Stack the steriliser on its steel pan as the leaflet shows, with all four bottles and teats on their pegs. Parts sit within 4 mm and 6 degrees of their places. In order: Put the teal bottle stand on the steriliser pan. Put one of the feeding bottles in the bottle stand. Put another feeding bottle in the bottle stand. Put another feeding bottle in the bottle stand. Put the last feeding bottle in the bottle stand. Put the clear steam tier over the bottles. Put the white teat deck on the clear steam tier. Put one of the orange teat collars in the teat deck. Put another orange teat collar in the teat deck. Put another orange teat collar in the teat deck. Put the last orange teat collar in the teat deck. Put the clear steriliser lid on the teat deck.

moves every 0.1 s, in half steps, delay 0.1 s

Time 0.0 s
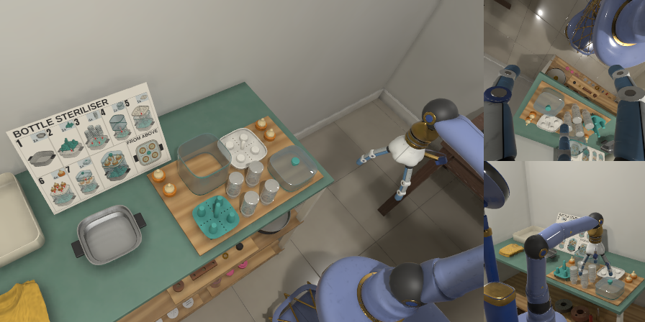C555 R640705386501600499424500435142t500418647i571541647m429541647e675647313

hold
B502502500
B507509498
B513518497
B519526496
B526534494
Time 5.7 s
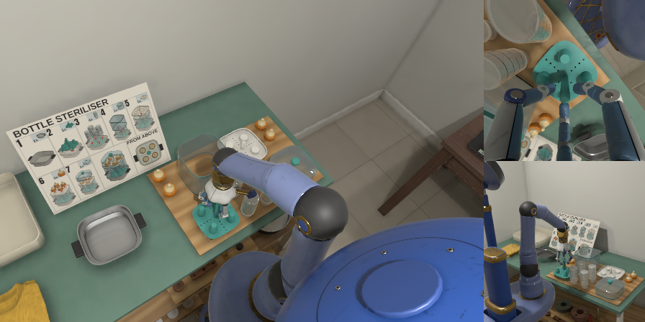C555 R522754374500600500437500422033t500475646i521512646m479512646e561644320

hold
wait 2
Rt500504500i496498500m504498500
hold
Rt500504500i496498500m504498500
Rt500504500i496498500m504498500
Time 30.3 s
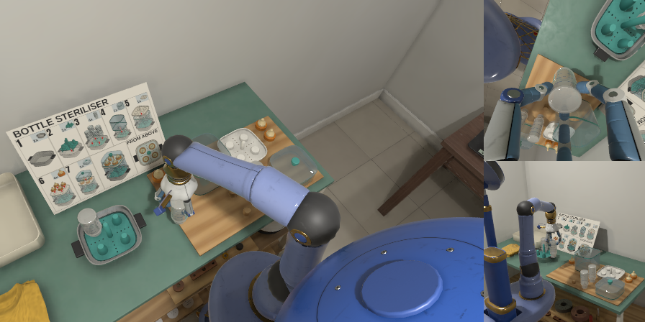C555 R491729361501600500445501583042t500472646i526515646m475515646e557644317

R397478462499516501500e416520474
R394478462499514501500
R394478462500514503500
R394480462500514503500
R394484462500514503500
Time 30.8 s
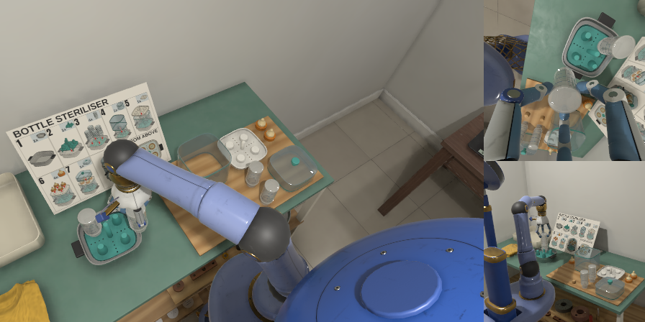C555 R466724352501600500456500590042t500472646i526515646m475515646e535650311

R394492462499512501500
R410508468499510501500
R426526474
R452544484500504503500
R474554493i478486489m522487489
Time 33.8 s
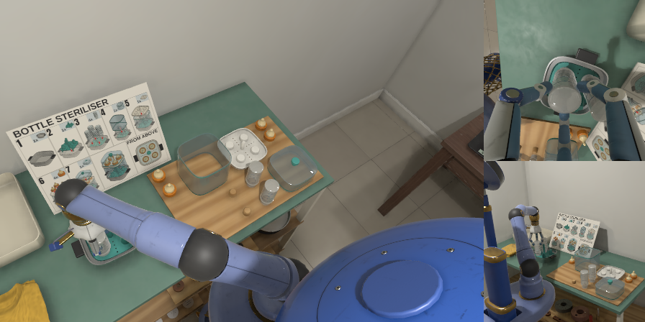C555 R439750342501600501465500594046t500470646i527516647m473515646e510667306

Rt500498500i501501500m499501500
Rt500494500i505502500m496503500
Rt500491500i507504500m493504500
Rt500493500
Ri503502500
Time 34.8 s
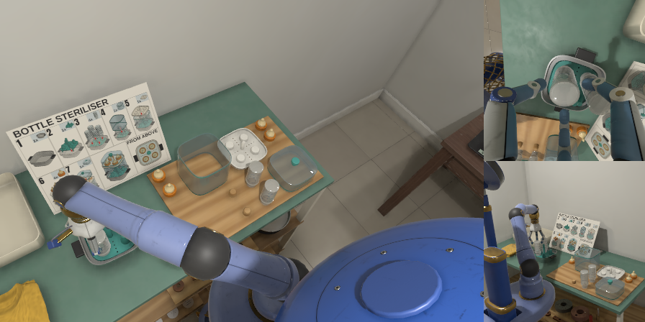C555 R439746342501600501465500594064t500460646i534520647m466520646e510666306

R548442530500504500500
R572460543500508500500
R589478553499510499500
R598492558499510499500e557464511
R598502561501510499500
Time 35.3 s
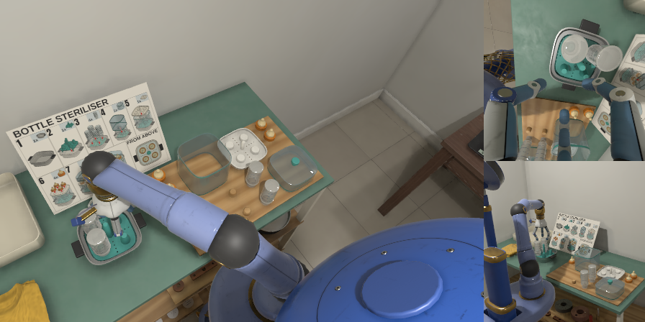C555 R456734352500600500471500596064t500460646i534520647m466520646e523657309

R600504560501510499500
R603504562500512497500
R601506564499514499500
R600506562500514500500
R600506560501512499500
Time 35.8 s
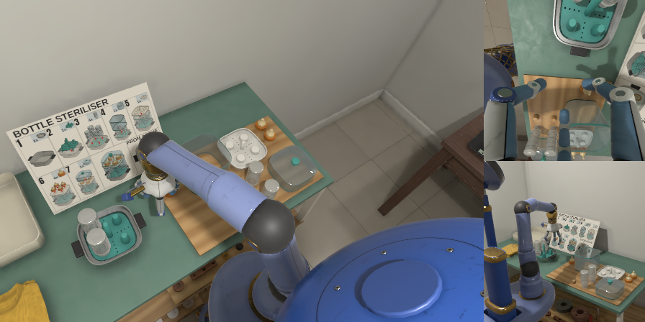C555 R482735369500600500482500598064t500460646i534520647m466520646e538649314

R600504560501514499500
R598504561500514497500
R600506562500514497500e523494513
R598506561501512499500e516496512
R601506561500512500500e512498513
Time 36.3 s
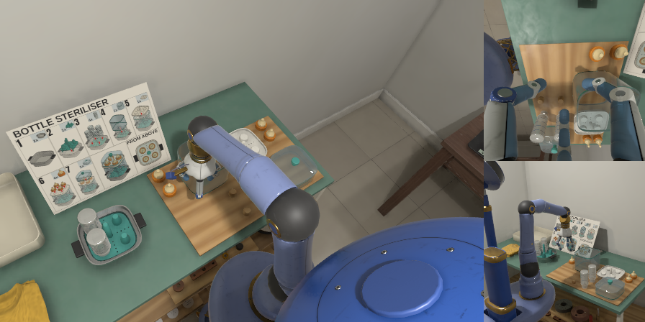C555 R508736385500600500494500600064t500460646i534520647m466520646e548646319

R600504560500512500500e502502518
R598504561501512499500
R598504561501512499500
R598506561501510499500
R597506560501510499500
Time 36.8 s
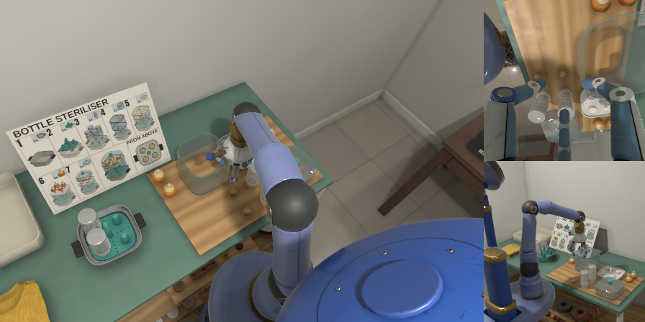C555 R534737401499600500504501600064t500460646i534520647m466520646e549647324

R588510552501508499500
R572516543501506499500
R546520530501504499500
R527520518
R512518508
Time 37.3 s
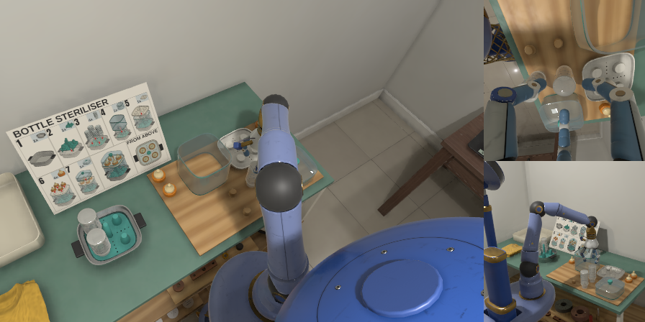C555 R552741412500600499510501599064t500460646i534520647m466520646e544650335

R504512501
R500506500
hold
hold
R500512500
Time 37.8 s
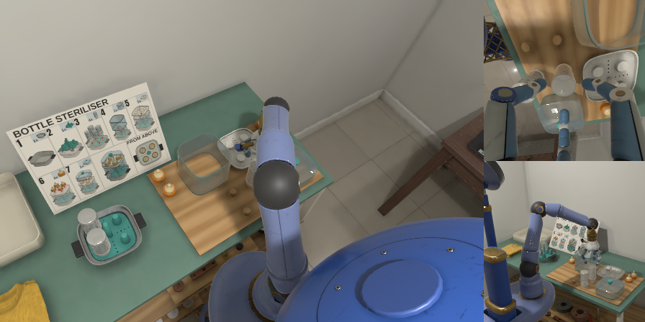C555 R553744412500600500510500599064t500460646i534520647m466520646e543651337

R501526499
R501536499
R500536500
R499530499
R500522500
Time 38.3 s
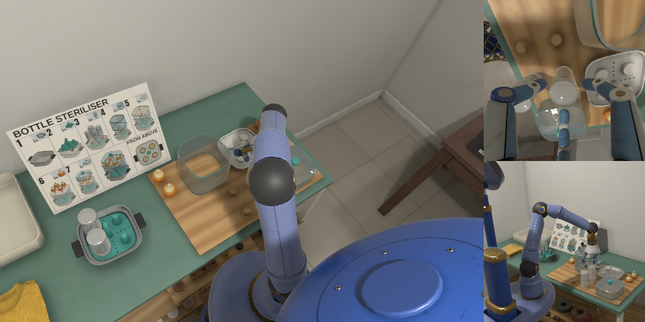C555 R554750412500600500510500599064t500460646i534520647m466520646e541653339

R500514500
R500508500
R500504500
hold
hold
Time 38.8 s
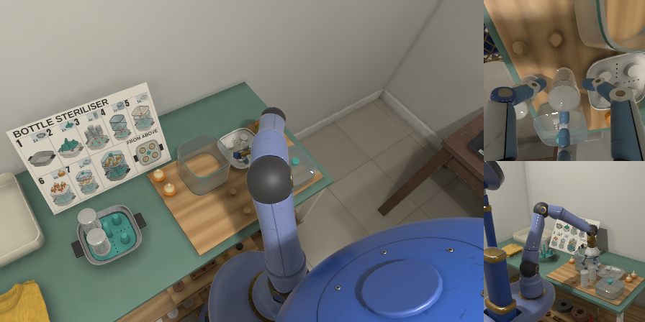C555 R554754412500600500510500599064t500460646i534520647m466520646e540654341

hold
Rt500505500i495497500m505497500
Rt500511500i490494500m509494500
Rt500511500i490494500m510494500
Rt500507498i490494497m509495497
Rt500517493i478487489m522488490
Rt500526488i467481480m532482481
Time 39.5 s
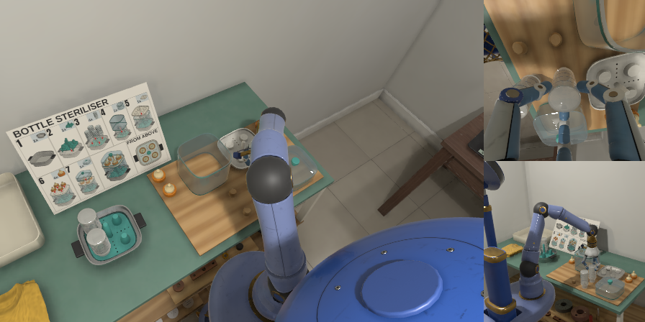C555 R554754412500600500510500599045t500469647i526515647m473515646e540654341

R500490500t500528487i466481479m533481480
R500472500i466481479
R500446500m533481480e509490478
R500420500i467481479e515484471
R497404497t500526488i468481480m532481481
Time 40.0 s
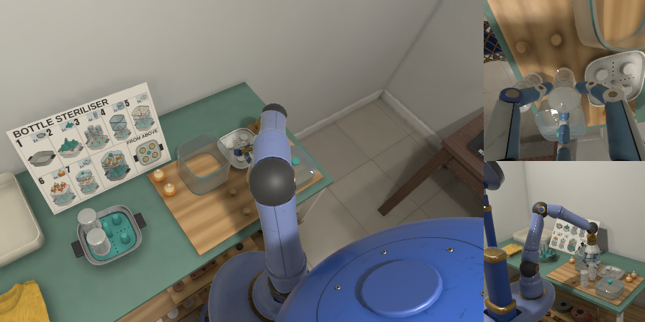C555 R554748412500600500510500599042t500471645i525514646m475514645e542652338

R490400493500498500500
R477408487499496499500
R459414482499496499500
R443426476499494499500
R426440469499492501500
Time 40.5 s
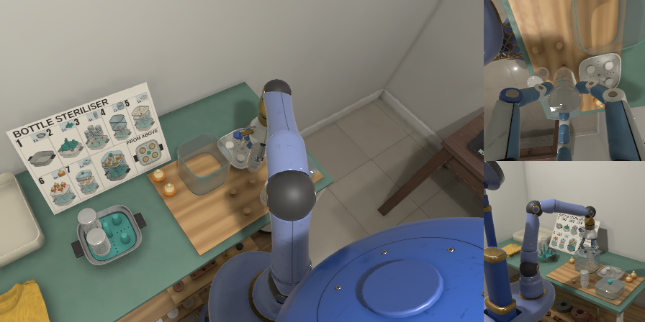C555 R548724410500600501508499600042t500471645i525514646m475514645e549647329

R412452464499490501500
R404464460500490500500
R398474458499490499500e489500482
R396482458499490501500e478504486
R394492456499488501500
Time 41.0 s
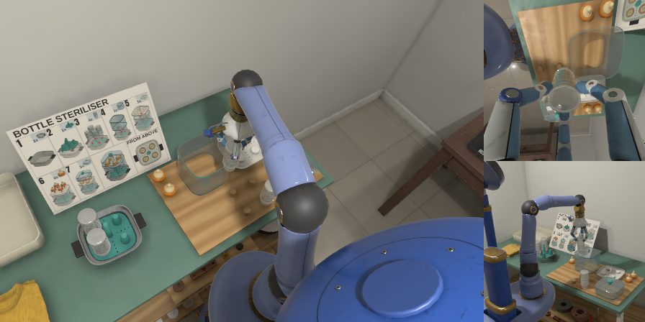C555 R526712401501600501500499600042t500471645i525514646m475514645e552646323

R394498456499488501500i468482481m531482481
R397504456499488501500
R397508456499488501500
R397514456499488501500
R397520459499488501500
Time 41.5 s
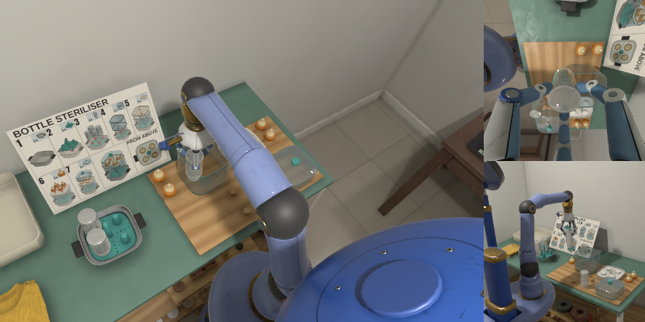C555 R498712389501600500489500599042t500471645i525514646m475514645e543648320

R399526460500488503500
R400532459501488501500e441524488
R403536459500490500500e437530489
R401538460499490501500e437532492
R403538462500490503500e443534495
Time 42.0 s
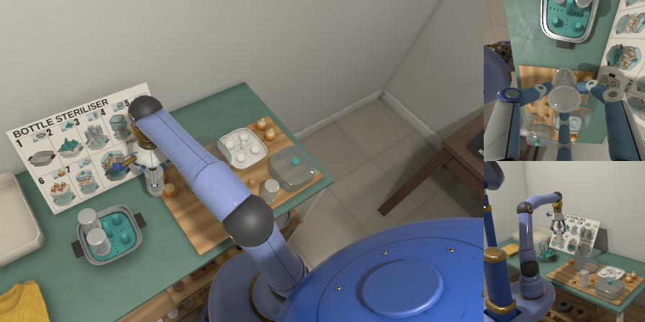C555 R474718379501600500480500598042t500471645i525514646m475514645e527654318

R404540460500490503500e442538496
R416540465500492503500
R430540473
R449536482500496503500
R470530489
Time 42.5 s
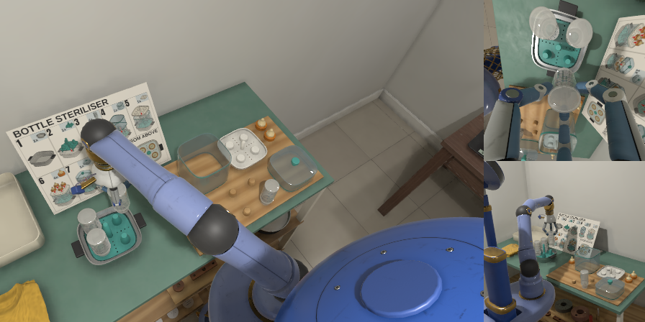C555 R450729368501600500472500596042t500471645i525514646m475514645e513664317

R486522495
R496514499
R500508500500500500500
hold
hold
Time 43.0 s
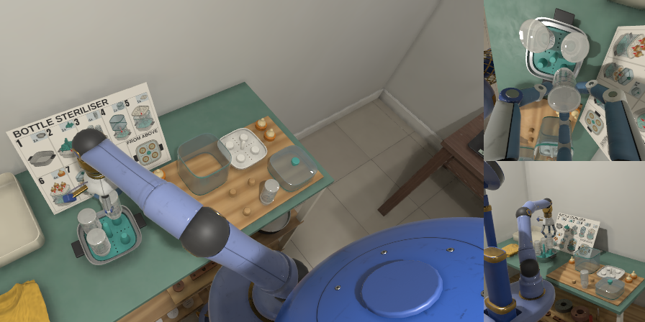C555 R445736366500600500470500596042t500471645i525514646m475514645e510667317

hold
R501518501
R500536500
R500548500m531481481
R500548500
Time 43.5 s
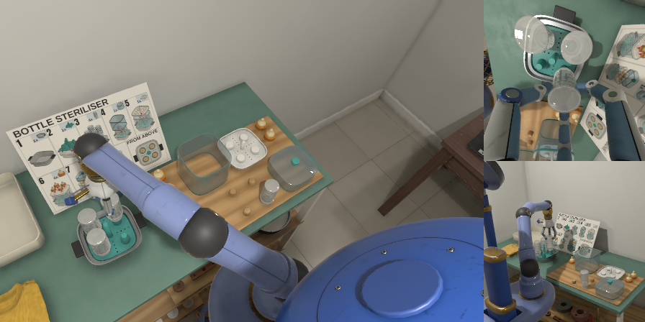C555 R445741366500600500470500596042t500471645i525514646m475514645e509667317

R500538500
R500526500
R500516500
R500510500
R500506500
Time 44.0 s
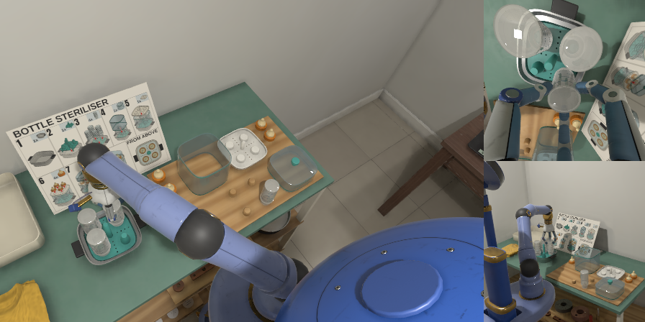C555 R445749366500600500470500596042t500471645i525514646m475514645e508669317

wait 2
Rt500520492i475486487m524485488
Rt500507498i491495497m509494497
Rt500499500i500500501m500500501
Rt500499500i501500500m499501500
Rt500499500i501501500m499501500
Rt500498499i501501499m499501499
Rt500494500i505503500m496503500
Rt500492500i508505500m493504500
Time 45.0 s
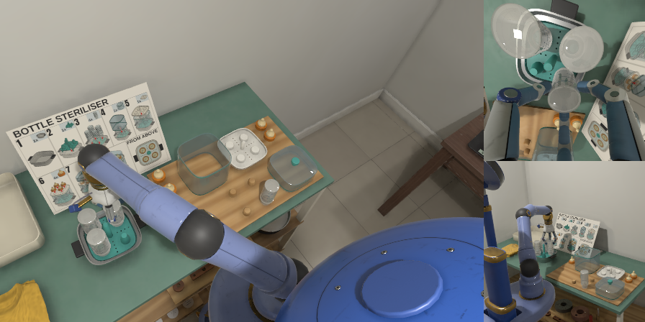C555 R445749366500600500470500596047t500468646i527516646m472516646e507669317

Rt500494501i506504501
hold
R500496500
R500482500m499500501
R503464500
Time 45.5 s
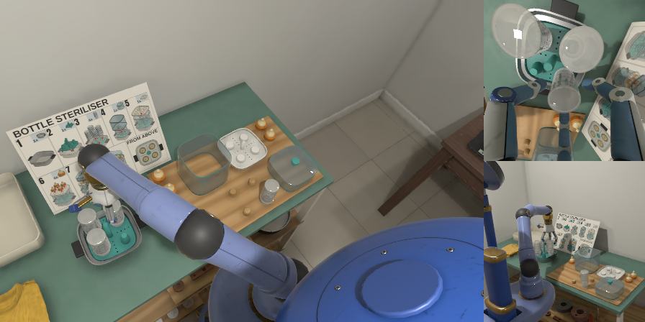C555 R445749366500600500470500596063t500460646i534520647m466520646e507669317

R516450503
R532448507
R560458514e542464492
R586472521e556456491
R602486524e565452494
